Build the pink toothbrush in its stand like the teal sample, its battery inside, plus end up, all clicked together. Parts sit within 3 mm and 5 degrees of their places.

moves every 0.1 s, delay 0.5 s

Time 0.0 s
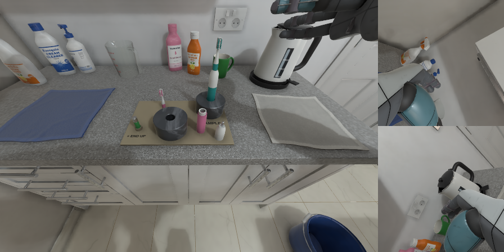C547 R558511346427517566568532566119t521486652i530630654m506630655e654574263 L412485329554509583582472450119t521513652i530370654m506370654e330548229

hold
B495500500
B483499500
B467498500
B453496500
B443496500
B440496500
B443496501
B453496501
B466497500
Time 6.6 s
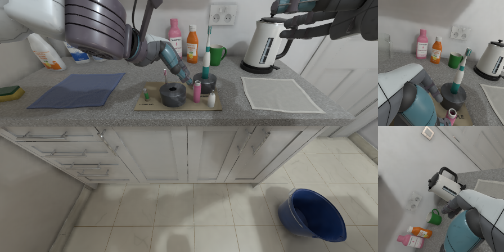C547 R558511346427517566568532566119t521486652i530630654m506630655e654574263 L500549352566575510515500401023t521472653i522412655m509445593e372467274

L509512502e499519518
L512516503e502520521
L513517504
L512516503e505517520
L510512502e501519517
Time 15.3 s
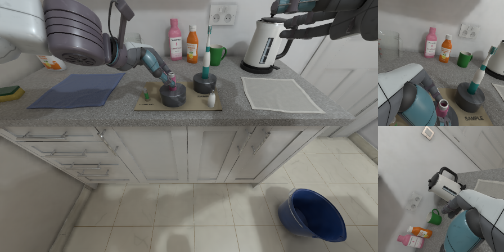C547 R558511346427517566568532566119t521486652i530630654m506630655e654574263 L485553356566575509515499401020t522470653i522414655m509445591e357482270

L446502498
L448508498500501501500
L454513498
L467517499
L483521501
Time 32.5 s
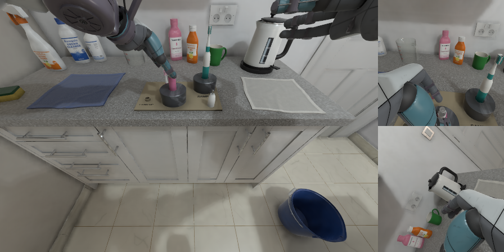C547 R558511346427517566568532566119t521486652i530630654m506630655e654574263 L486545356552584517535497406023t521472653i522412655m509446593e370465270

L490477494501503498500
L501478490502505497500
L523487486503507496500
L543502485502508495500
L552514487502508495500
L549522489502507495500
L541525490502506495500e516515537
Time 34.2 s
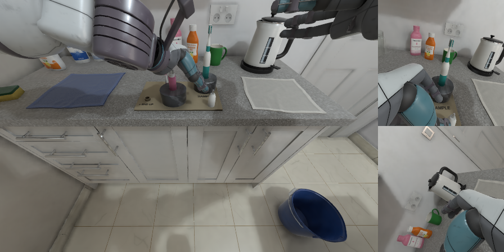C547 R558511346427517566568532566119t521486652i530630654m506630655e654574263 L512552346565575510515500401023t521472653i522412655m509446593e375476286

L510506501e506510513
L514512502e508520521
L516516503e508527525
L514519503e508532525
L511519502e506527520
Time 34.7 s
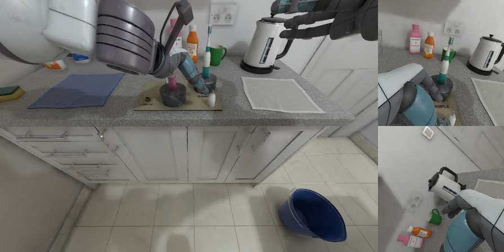C547 R558511346427517566568532566119t521486652i530630654m506630655e654574263 L513553346566574509514500401023t521472653i522412655m509446593e375477287

L507516501e504521514
L504513500e502518510
L502510500e500519508
L501507500e498515505
Le499511503
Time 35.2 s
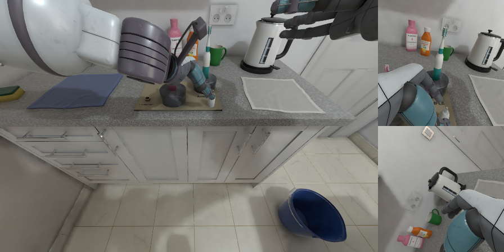C547 R558511346427517566568532566119t521486652i530630654m506630655e654574263 L519560346566575509514500401023t521472653i522412655m509446593e378487297

L500501500
hold
hold
Lt500499500i500502500
Lt500496500i501506500
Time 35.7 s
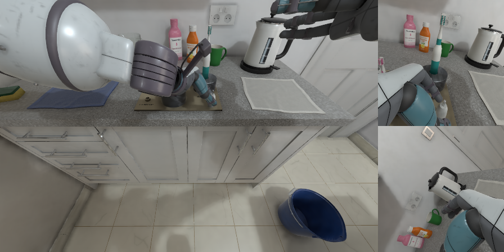C547 R558511346427517566568532566119t521486652i530630654m506630655e654574263 L521566347566575509514500401023t521472653i522412655m509446593e379496302

hold
Lt500496500i501506500
Lt500497500i500505500
Lt500497500i500505500
Lt500497500i501505500
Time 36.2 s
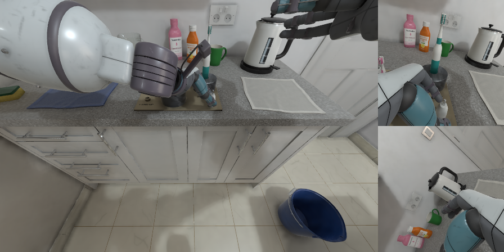C547 R558511346427517566568532566119t521486652i530630654m506630655e654574263 L521566347566575509514500401022t521472653i522413655m509446593e379498303

Lt500497500i501506500
Lt500496500i500501500
Lt500492498i501509497m500500499
Lt502483495i503518493m500501496
Lt502476492i504526490
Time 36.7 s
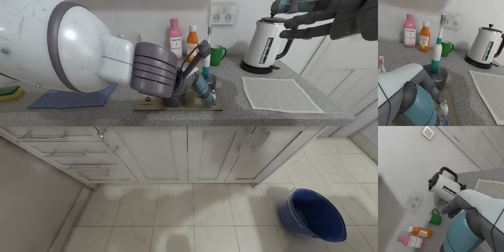C547 R558511346427517566568532566119t521486652i530630654m506630655e654574263 L521566347566575509514500401012t522466653i523422655m509445593e379498303

L500499500i504524491m500500496
L500495500t502475492m500500496
L500489500500499500500m500500496
L499481500m500500496
L498473500500499500500
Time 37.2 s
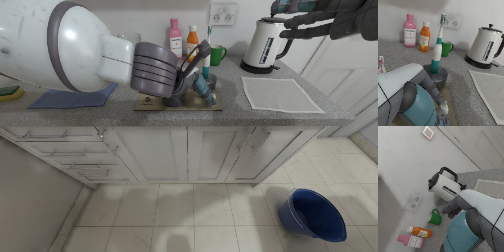C547 R558511346427517566568532566119t521486652i530630654m506630655e654574263 L521566347566575509514500401008t522464653i524425654m509446590e379498303

L493463501500498500500t503476492m500500496
L487456503500497500500
L479453505500497500500m500500496
L472454506500497500500e478484469
L465457508500496500500e474491467
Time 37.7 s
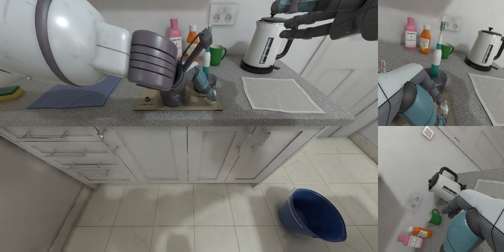C547 R558511346427517566568532566119t521486652i530630654m506630655e654574263 L521561347566574510515500401008t521464653i524425654m509446584e379495301

L461461509500496500500m500498499e472496466
L458469510500496501500e472502468
L457477510500496501500
L460490509500495500500
L466502507500495500500
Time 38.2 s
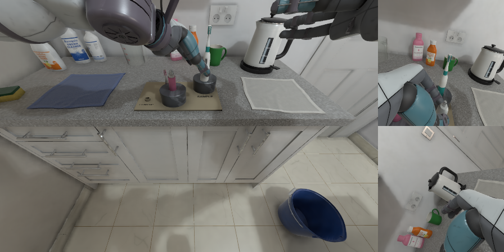C547 R558511346427517566567532566119t521486652i530630654m506630655e654574263 L511539349566574514520500402008t521463653i524425654m509446580e372484289

L477512505500496500500
L489517503500497500500
L497517501
L500511500
L500505500
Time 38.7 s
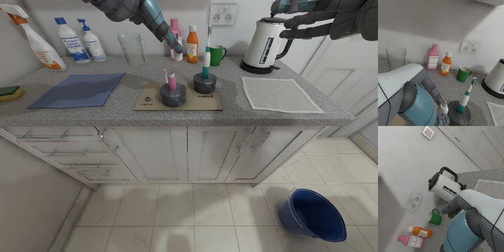C547 R558511346427517566567532566119t521486652i530630654m506630655e654574263 L491527354564574519528500404008t521463653i524425654m509444579e358486274

hold
hold
hold
L500501501
L500503502
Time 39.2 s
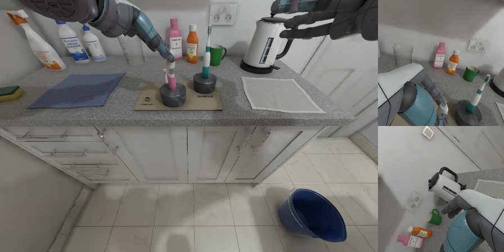C547 R558511346427517566568532566119t521486652i530630654m506630655e654574263 L486534355563574521531500405008t521463653i524425654m509444579e354490271

L499507501e499505502
L500509500e499506503
L500509500t504476492e499506503
L500507500
L500506500
L500504500
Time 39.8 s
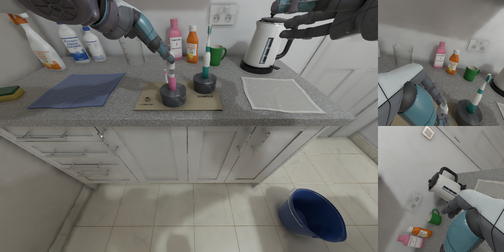C547 R558511346427517566568532566119t521486652i530630654m506630655e654574263 L486535356563574521531500405008t521463653i524425654m509444579e354490272

L500503500
L500504500
L500505500
L500504500
L500502500
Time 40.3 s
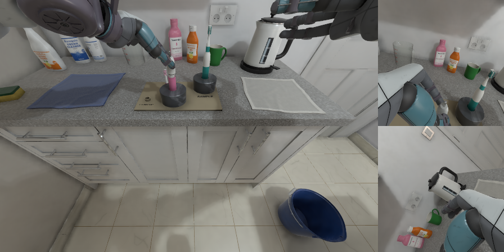C547 R558511346427517566568532566119t521486652i530630654m506630655e654574263 L486539356563574521531500405009t522463653i524425654m509444579e354493273

L500501500
hold
hold
L499501501498500500500t504471490i505529488
L499503502496500500500t506458482i508541479
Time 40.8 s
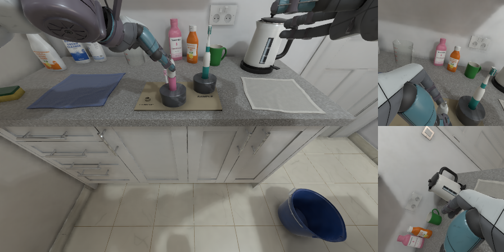C547 R558511346427517566568532566119t521486652i530630654m506630655e654574263 L486541356563574521531500405008t522463653i524425654m509444579e354493273

L500506502496500499500t507456480i507543477
L500510501t507455479i502544475
L500513501499500500500t509455479i507544476
L500518500
L501521501t505455480i508544476
L501523501
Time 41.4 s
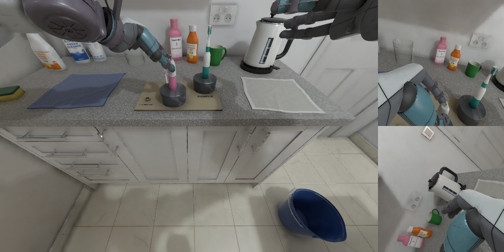C547 R558511346427517566568532566119t521486652i530630654m506630655e654574263 L486541356564575519531498405007t522463652i531426655m509444579e354493274

L502523501
L502522501
L502516502
L502510502
L503504501
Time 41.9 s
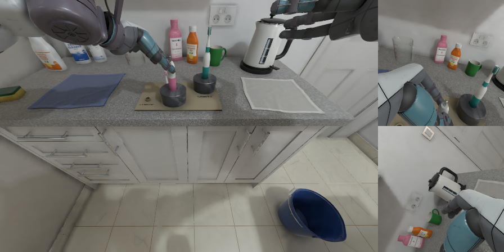C546 R558511346427517566568532566119t521486652i530630654m506630655e654574264 L485543357565574519531497405008t524463653i525426654m509444579e354494274

L503498500
L502495500e503498502
L501493500
hold
hold
